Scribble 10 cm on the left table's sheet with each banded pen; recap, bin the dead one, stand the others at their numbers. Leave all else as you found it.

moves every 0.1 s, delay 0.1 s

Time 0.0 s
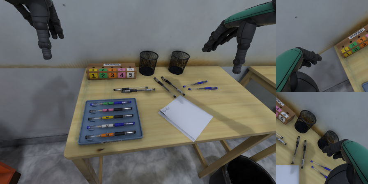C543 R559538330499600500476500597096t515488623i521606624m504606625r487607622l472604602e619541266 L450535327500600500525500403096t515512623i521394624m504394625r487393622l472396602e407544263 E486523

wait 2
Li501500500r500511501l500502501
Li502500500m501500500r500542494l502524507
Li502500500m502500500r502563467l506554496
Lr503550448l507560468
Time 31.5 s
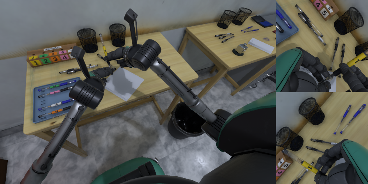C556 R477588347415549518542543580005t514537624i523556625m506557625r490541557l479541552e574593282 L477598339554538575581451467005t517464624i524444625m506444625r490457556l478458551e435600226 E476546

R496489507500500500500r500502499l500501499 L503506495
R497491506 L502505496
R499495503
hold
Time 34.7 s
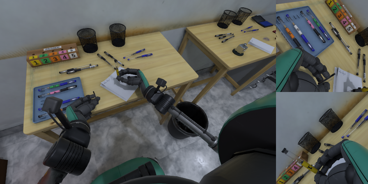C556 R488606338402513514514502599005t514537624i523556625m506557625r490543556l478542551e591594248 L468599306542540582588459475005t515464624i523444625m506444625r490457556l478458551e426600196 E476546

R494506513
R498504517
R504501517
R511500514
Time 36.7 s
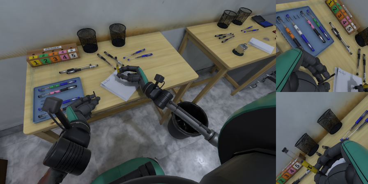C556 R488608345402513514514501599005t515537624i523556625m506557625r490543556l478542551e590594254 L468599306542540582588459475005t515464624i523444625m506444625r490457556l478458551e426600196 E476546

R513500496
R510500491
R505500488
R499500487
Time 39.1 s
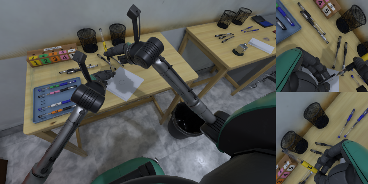C556 R477584348414547518540542581005t515537624i523556625m506557625r490543556l478542551e571594282 L478600338554538575581451467005t515464624i523444625m506444625r490457556l478458551e435600224 E476546

hold
hold
hold
hold
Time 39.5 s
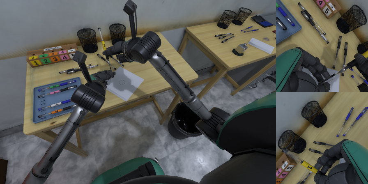C556 R476584349415549518542544580005t515537624i523556625m506557625r490543556l478542551e570594283 L478600337554539575581451467005t515464624i523444625m506444625r490457556l478458551e435600224 E476546

R500504497 L499497502
R501509495 L498494504
R502511493 L498493504
R503510493 L498493504
R502508494501500499500 L498494504
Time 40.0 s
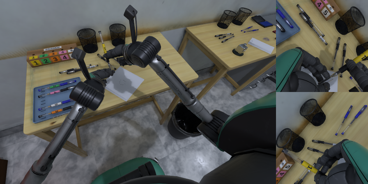C556 R477587347415549518542544580005t515537624i523556625m506557625r490543556l478542551e571595281 L477598339553539575581451468005t515464624i523444625m506444625r490457556l478458551e435600225 E476546

R502506496 L499495503
R501504497
Rt500518493
hold
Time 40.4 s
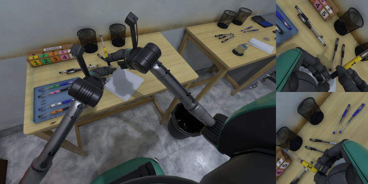C556 R477590346415549518542543580005t515537624i523556625m506557625r490543556l478542551e573595278 L477597340554539575581451468005t514464624i523444625m506444625r490457556l478458551e435599227 E476546

L499498501
Rt500514496i499492498m500493497 Lt502485495i499507497m500506497
Rt500505499i499497499m500498499 Lt502487496m500505498
Rt500499500i500501500m500501500 L500498500t501489497i499506498
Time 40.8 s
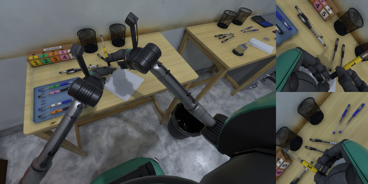C556 R477589346415549518542543580005t515537624i524557625m506557625r490543556l478542551e573595278 L476597340554539575581451468005t514464624i523444625m506444625r490457556l478458551e435599227 E476546

Lt501490497i499505498m500504498
Rt499499500i500502500m500502500 Lt501491497
Rt499498500i500502500m500503500
Rt499495500i500506500m500506500r500499501l500499501 Lt500492497i500505498m500503498
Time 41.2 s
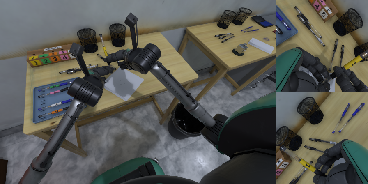C556 R477590345415549518542543580009t516534625i524558626m506558625r490543556l478542551e573595278 L476596340554538575581451467006t515464624i523444625m506444625r490457556l478458551e435599227 E476546

Rt500495499r500499502 Li500504499
Rr500498506l500499504 Lm500503499
Rt500499500r500499504l501497505 Lt500492498i499503499
R502498500500499500500l501498506
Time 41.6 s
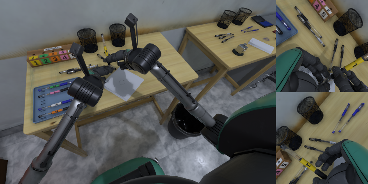C556 R477590345415549518542543580020t515529624i524564626m506564625r490541558l478541552e573595278 L476596340554538575581451467006t515465624i524444625m506443625r490457556l478458551e435599227 E476546

R511493498500497500500r500498503 Lm500504498
R520488496500495500500r500498503l500501503e523491500 L499499500500500501500t500493498
R526485495500494500500r500499503l500500502e528489499 L493496500500502506500e486494506
R524486495500494500500e526489497 L486493501500503513500e478490510
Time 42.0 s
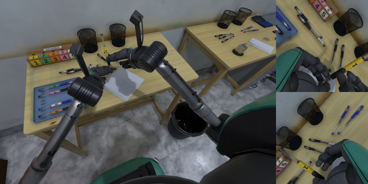C556 R482588345414549515539543581020t515529625i524564626m506564625r490539563l479539558e578594278 L476596340553539575581451467006t515465624i524444625m506443625r490457556l478458551e435599227 E476546

R514491497r500501501 L476489502500505521500e473487512
R505496499r500501501 L469485502500507527500
Rr500501501 L466483502499508531500
Rr500500501 L466483502499508532500
